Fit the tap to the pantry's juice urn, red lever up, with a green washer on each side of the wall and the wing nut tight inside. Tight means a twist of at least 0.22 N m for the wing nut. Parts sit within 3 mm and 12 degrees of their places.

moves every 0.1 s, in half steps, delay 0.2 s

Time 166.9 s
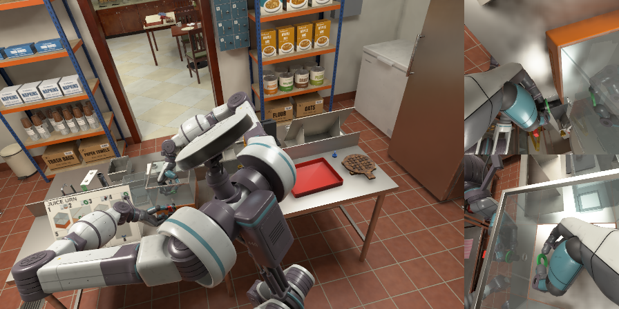C537 R391758516546560435417556493014t525533634i526580635m509555583e492666569 L392759488592501539499400505009t522463653i524423654m509444579e330683363

hold
Lt501478493
hold
hold
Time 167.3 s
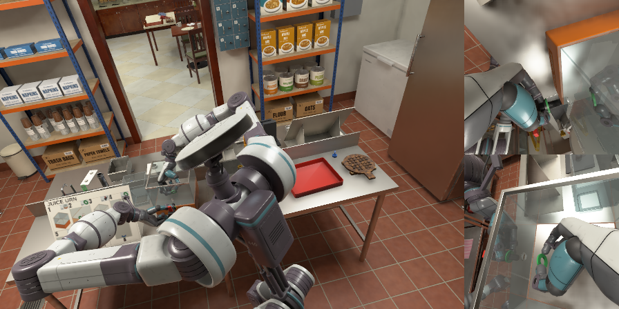C537 R391758517546560435417556493014t525533634i526580635m509555583e492666569 L392759488592501539499400505009t522463653i524423654m509444579e330683363

L494490509
L490480516501502498500
L490482514
hold
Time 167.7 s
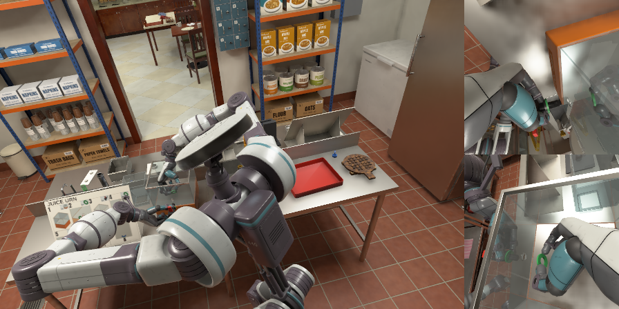C537 R391758517546560435417556493014t525533634i526580635m509555583e492666569 L392759488592501539499400505009t521463653i524423654m509444579e330682364

hold
R500500500
hold
hold
hold
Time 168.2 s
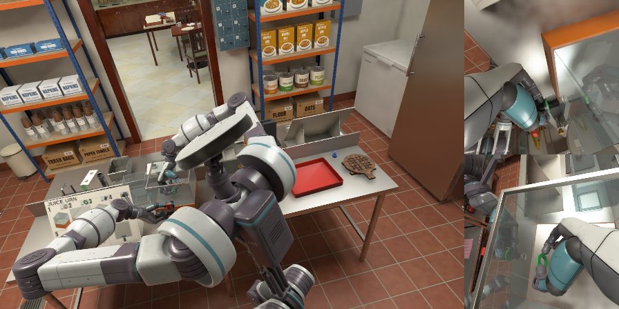C537 R391758517546560435417556493014t525533634i526580635m509555583e492666569 L391757490593501538499400505009t521463653i524423654m509444579e330682365

L502498499
hold
hold
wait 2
L499504504498498499500t503478493
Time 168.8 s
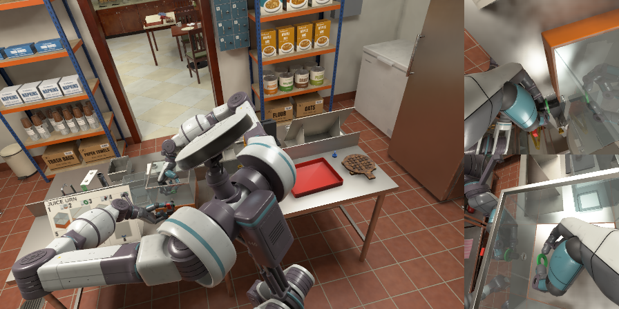C537 R391758517546560435417556493014t525533634i526580635m509555583e492666569 L391756490593501538499400505009t521463653i524423654m509444579e330682365

L500508506
L502508507
L502508507
L500506508498500501500
L499504510
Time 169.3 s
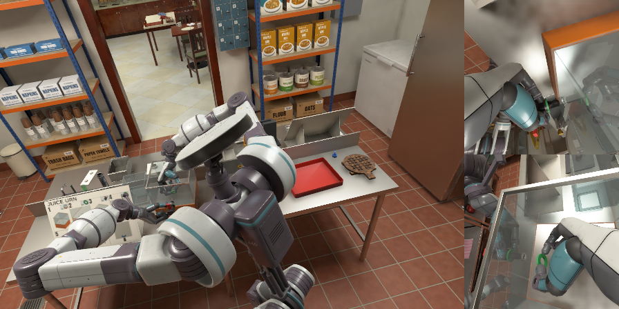C537 R391758517546560435417556493014t525533634i526580635m509555583e492666569 L391758491592501539498400506009t521463653i524423654m509444579e330683366

L499502510
L501502511500498500500
L499500510
L500500500500500500500
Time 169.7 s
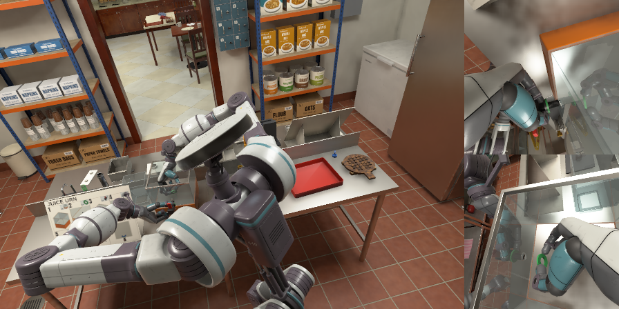C537 R391758517546560435417556493014t525533634i526580635m509555583e492666569 L391759493592502539499400507009t521463653i524423654m509444579e330683368

hold
L500500500
hold
hold
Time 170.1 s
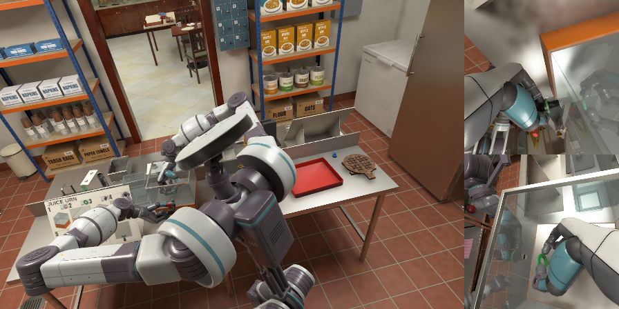C537 R391758517546560435417556493014t525533634i526580635m509555583e492666569 L391759493592501539499400507009t521463653i524423654m509444579e330683368

hold
hold
L500498492502498501500
L502498484
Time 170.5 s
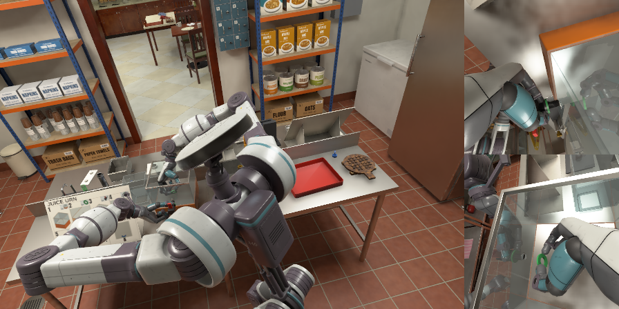C537 R391758517546560435417556493014t525533634i526580635m509555583e492666569 L391759493592501539499400507009t521463653i524423654m509444579e330683368

L502498486t504478493
hold
L500500500
hold
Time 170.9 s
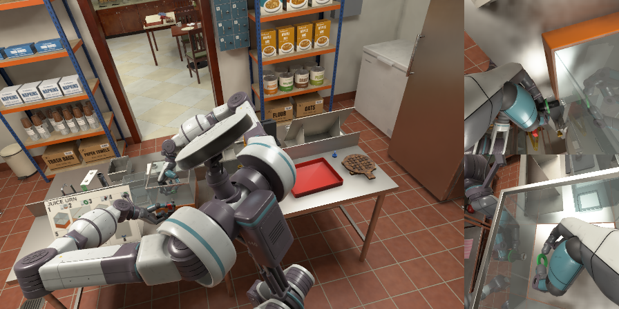C537 R391758517546560435417556493014t525533634i526580635m509555583e492666569 L392759491592501540499400506009t521463653i524423654m509444579e330683365

hold
L498498499502502499500
L498494501
L497492505502502501500
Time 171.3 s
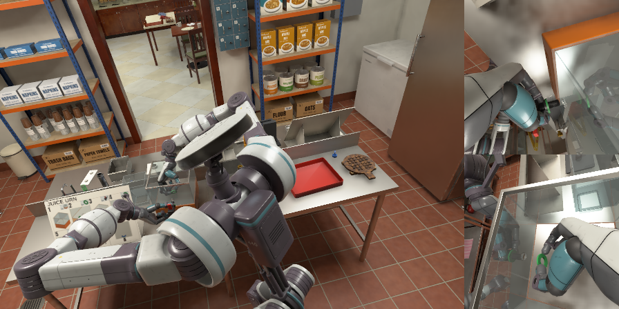C537 R391758517546560435417556493014t525533634i526580635m509555583e492666569 L392759491592501540499400506009t522463653i524423654m509444579e330683365

L496492507
L498496508
L500498508502500501500
L499498510
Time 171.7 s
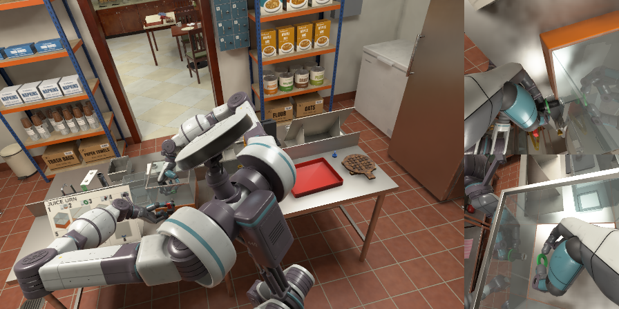C537 R391758517546560435417556493014t525533634i526580635m509555583e492666569 L391757491592501538499400504009t522463653i524423654m509444579e330683366

L497498512
L499498512
L499500512
L499500512
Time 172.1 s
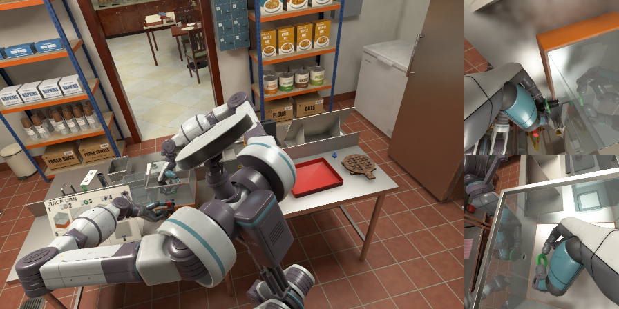C537 R391758517546560435417556493014t525533634i526580635m509555583e492666569 L391757493592501538499400504009t522463653i524423654m509444579e330684367

L499500512
L499500512
L499500512
L499500512
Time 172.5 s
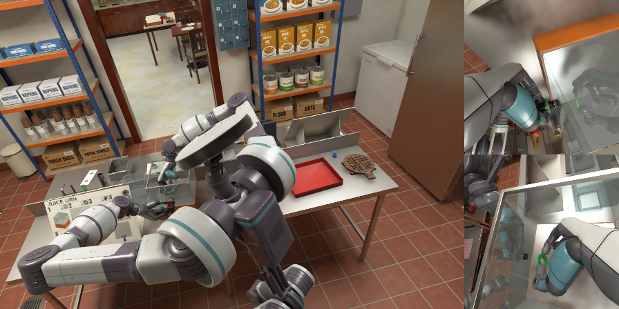C537 R391758517546560435417556493014t525533634i526580635m509555583e492666569 L390757496592501538499400504009t522463653i524423654m509444579e330684369

L499500512
L499500510
L499500510
L500500508
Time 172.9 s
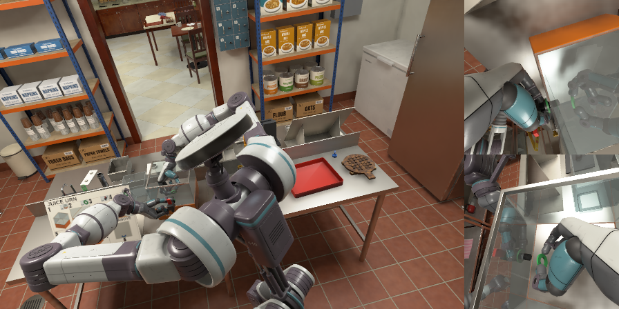C537 R391758517546560435417556493014t525533634i526580635m509555583e492666569 L390757498592501538499400504009t522463653i524423654m509444579e330685372

L500500500
hold
hold
hold
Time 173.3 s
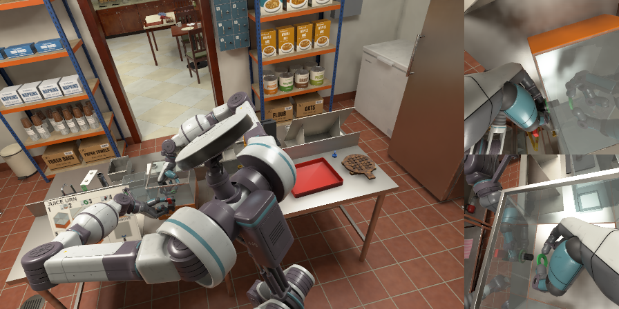C537 R391758516546560435417556493014t525533634i526580635m509555583e492666569 L390757499592501538499400504009t522463653i524423654m509444579e330685373

hold
hold
R498502491
R496506484
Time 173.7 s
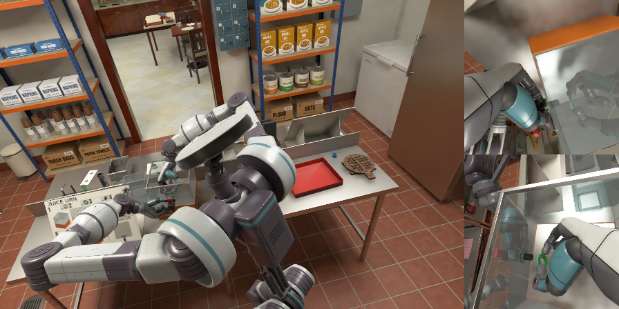C537 R391758517546560435417556493014t525533634i526580635m509555583e492666569 L390757499592501539499400504009t522463653i524423654m509444579e330685372

R494508478
R495506480
R497504487
hold
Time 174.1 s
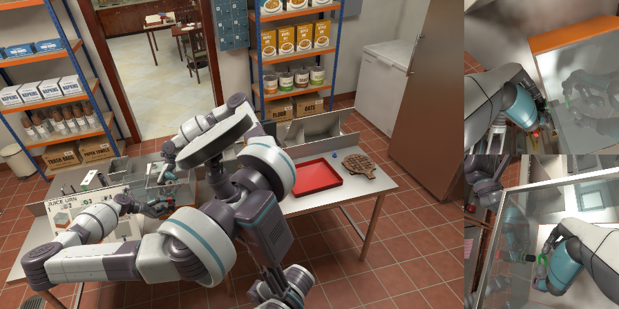C537 R391759514546560435417556493014t525533634i526580635m509555583e491666569 L390757499592501539499400504009t522463653i524423654m509444579e330685372

hold
R499500502
hold
R499498498
R498496493
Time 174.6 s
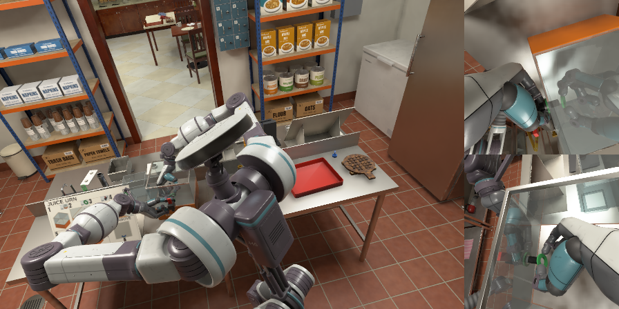C537 R390759512546560435417556493014t525533634i526580635m509555583e490667569 L390757499592501539499400504009t522463653i524423654m509444579e330685372

R498496491
R499498487
R501500488
R501502490
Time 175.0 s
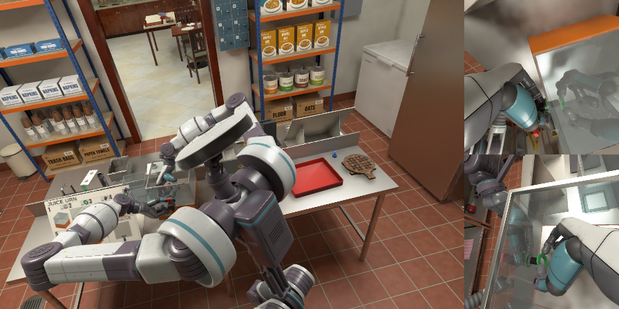C537 R390758511546560435417556493014t525533634i526580635m509555583e490666569 L390757499592501539499400504009t522463653i524423654m509444579e330685372

R502504494
R503506495
R503504497
R502502494
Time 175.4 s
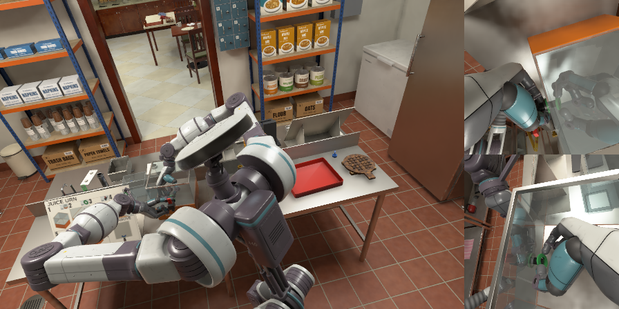C537 R390759509546560435417556493014t525533634i526580635m509555583e490666569 L390757499592501539499400504009t522463653i524423654m509444579e330685372

R500500492
R501498490e494492498
R500498492
hold
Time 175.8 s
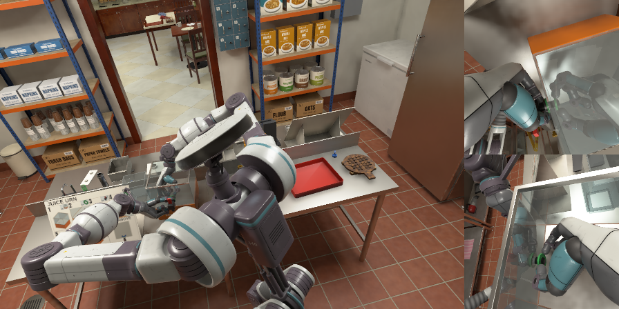C537 R391759508546560435417556493014t525533634i526580635m509555583e490667569 L390757499592501539499400504009t522463653i524423654m509444579e330685372

hold
hold
Rt500501499i500498500
Rt500500499i500499500
Rt500499500i500501500
